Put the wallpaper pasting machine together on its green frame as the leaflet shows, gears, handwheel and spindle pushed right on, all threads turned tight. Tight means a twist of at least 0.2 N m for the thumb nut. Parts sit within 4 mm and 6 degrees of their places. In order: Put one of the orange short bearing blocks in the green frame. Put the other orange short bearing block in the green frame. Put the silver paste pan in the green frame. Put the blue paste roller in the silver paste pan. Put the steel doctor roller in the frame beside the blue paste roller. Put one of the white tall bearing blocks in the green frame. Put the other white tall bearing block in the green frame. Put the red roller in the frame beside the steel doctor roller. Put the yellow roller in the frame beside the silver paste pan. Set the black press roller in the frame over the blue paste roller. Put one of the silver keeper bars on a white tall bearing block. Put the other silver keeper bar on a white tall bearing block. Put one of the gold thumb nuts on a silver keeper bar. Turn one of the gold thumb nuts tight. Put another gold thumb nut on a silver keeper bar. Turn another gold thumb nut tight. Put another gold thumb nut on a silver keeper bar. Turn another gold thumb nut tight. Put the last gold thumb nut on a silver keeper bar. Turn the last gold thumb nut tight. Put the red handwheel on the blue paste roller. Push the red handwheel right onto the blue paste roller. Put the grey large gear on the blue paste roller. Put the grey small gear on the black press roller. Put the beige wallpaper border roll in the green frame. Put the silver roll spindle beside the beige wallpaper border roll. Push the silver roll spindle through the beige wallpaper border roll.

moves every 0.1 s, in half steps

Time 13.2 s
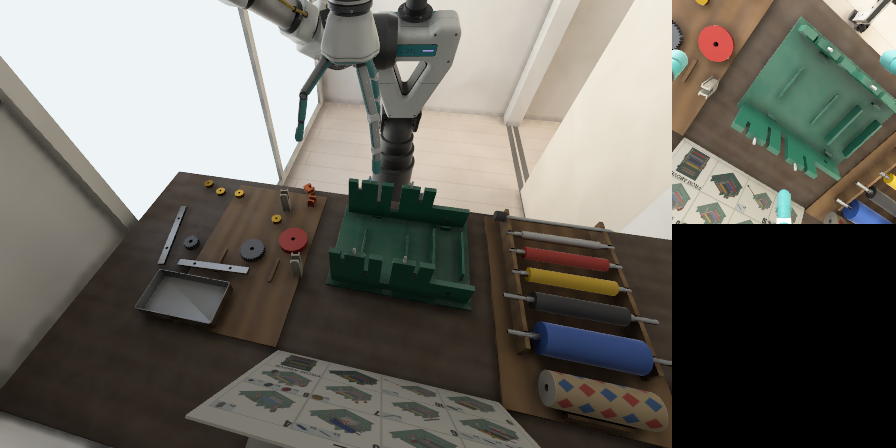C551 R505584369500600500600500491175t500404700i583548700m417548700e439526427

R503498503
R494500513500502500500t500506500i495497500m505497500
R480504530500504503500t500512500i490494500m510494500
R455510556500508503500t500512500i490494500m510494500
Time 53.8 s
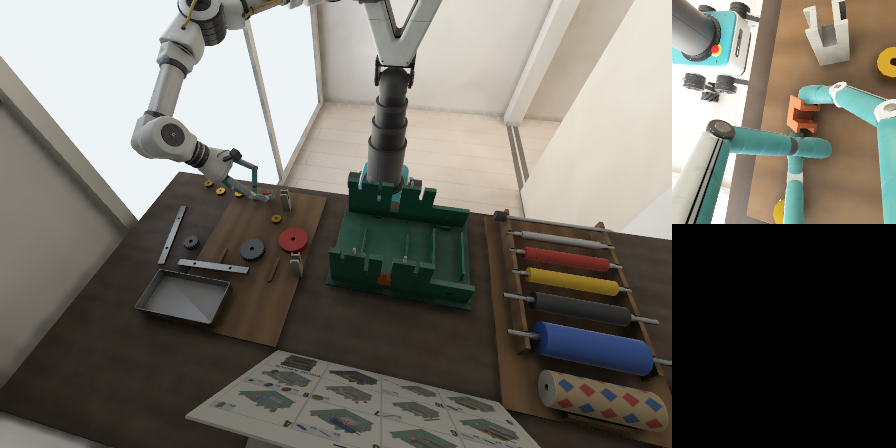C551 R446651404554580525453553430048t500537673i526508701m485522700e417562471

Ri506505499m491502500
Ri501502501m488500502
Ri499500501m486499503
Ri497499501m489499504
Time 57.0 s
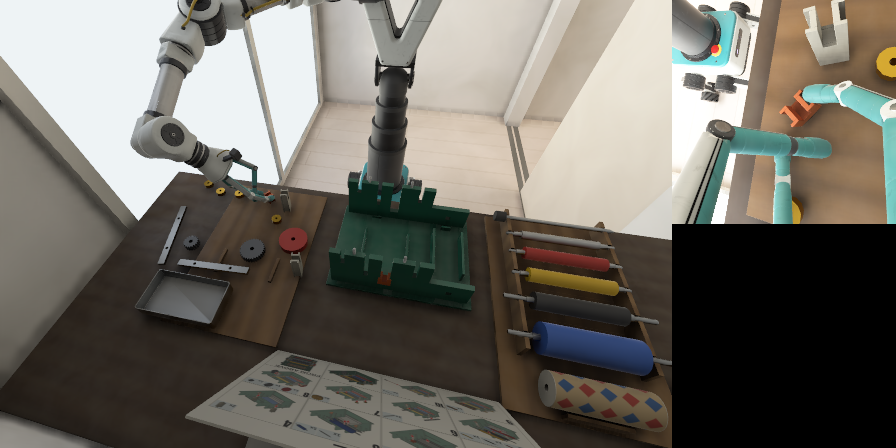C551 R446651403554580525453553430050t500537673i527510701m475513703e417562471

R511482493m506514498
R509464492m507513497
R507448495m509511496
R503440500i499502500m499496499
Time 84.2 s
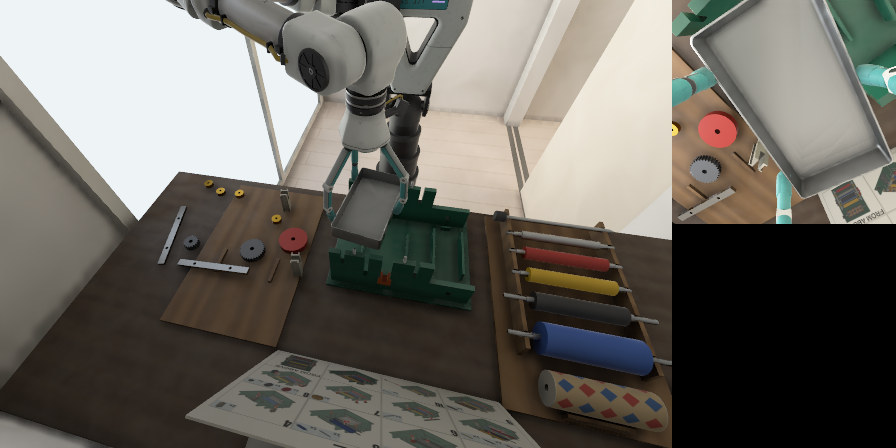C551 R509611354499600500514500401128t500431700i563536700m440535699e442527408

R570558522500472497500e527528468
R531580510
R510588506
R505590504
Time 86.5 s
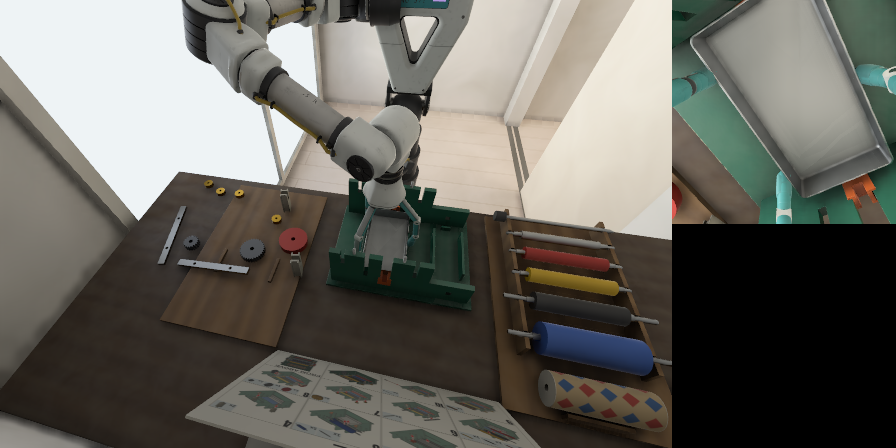C551 R521648358500600500530500405128t500431700i563536700m440535699e448545399

R502508501
R502508501
hold
R503502503
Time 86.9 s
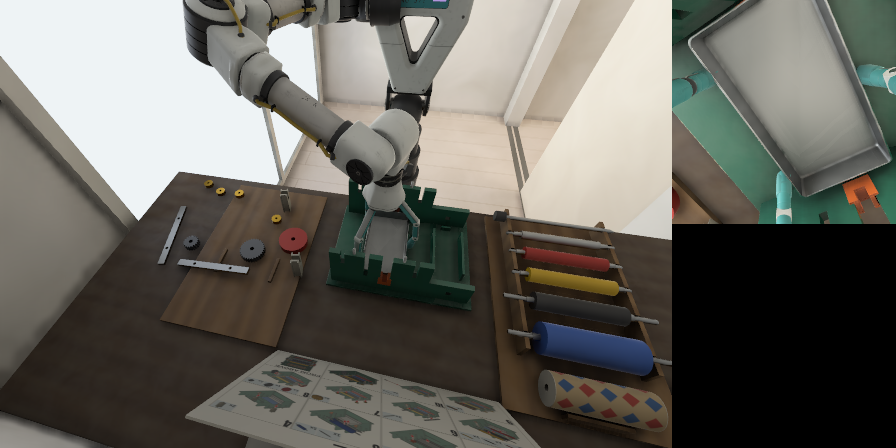C551 R521650357500600500530500405127t500432700i563537700m440534699e449546399

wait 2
Rt500498500i496497501m499501501
Rt500499500i500499500m500499500
Ri501500500m499500500
Rt500499500i502501500m500501500
R502500501502500501500t500498500i502501500m498502500
Rt500497500i502501500m498502500
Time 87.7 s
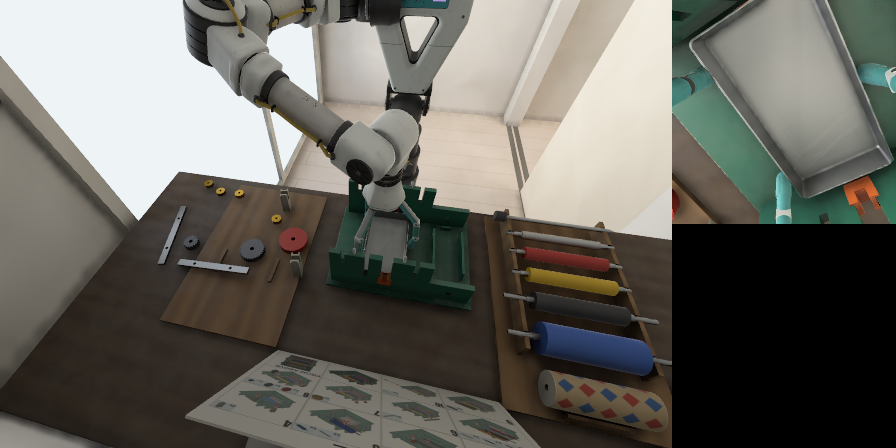C551 R521650358500600500530500405132t500430700i565538700m438535699e449546399

Rt500492500i505503500m492505500
Ri504502500m493504500
Rt500495499i502500500
hold
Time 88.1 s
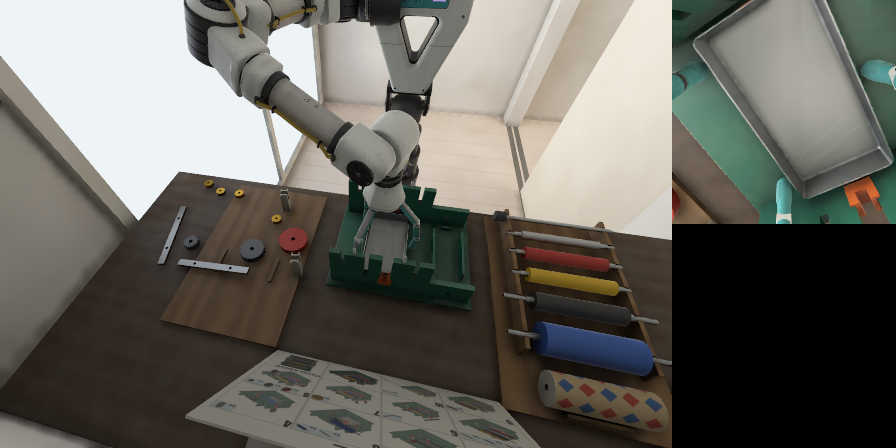C551 R521650358500600501530501405146t500421700i569540700m431540699e449546398

hold
hold
R503484503
R503464503
R502432501
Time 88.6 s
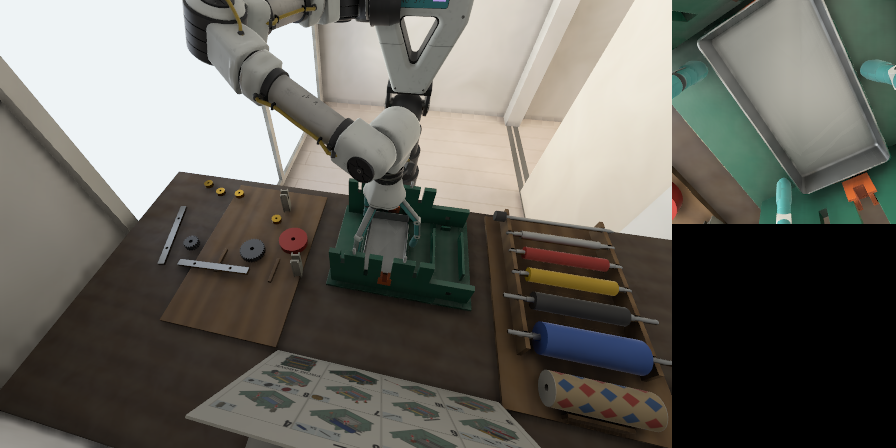C551 R521647358500600501530501405146t500421699i569539700m431540699e449546399

R503400500
R503376500e488434521
R503366503
R503376503
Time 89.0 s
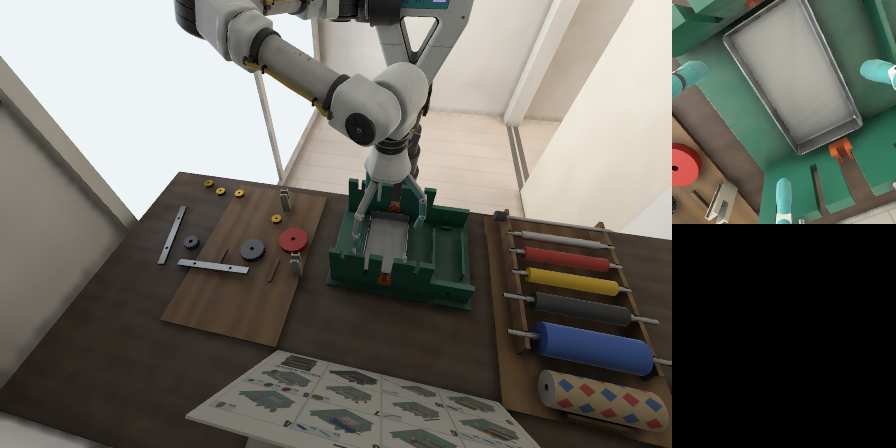C551 R521628358500600500530500405146t500421699i569539700m431540699e447536401

R503400503
R502432501
hold
R502484501
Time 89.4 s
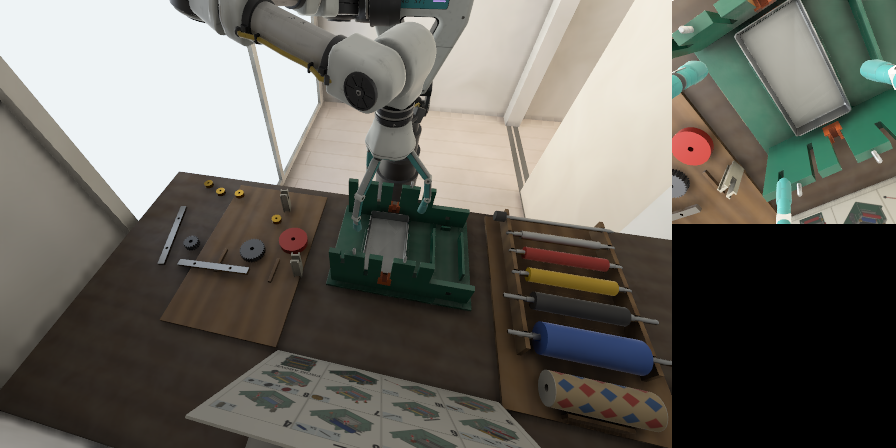C551 R521618358500600501530501405146t500421699i569539700m431540699e447530403

hold
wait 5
R503500500
hold
hold
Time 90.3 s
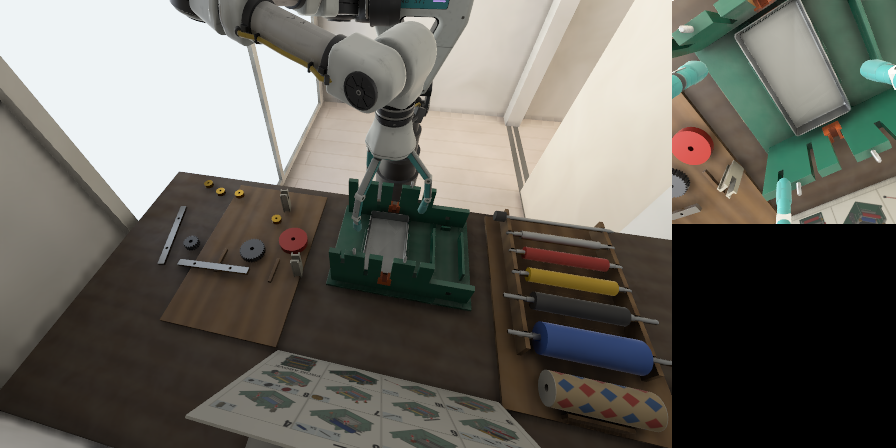C551 R521618358500600501530501405146t500421699i569539700m431540699e447530403

hold
hold
R503486503
R503476503
R503468503
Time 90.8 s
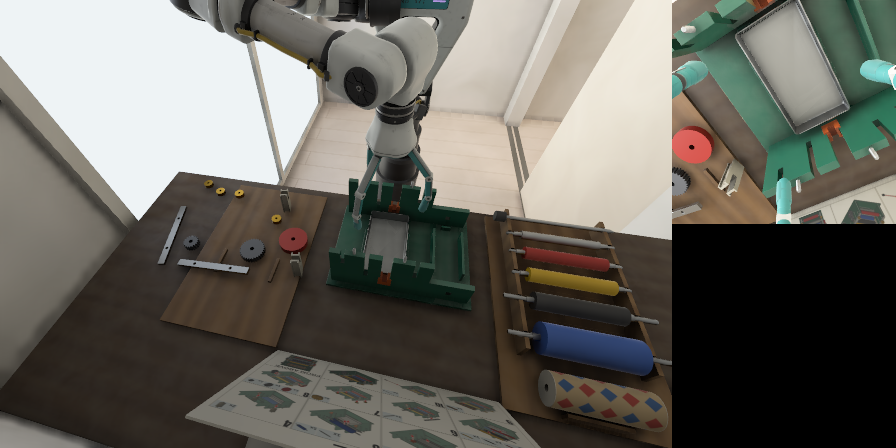C551 R521616358500600501530501405146t500421699i569539700m431540699e447530403

R502470501
R502478501
hold
hold
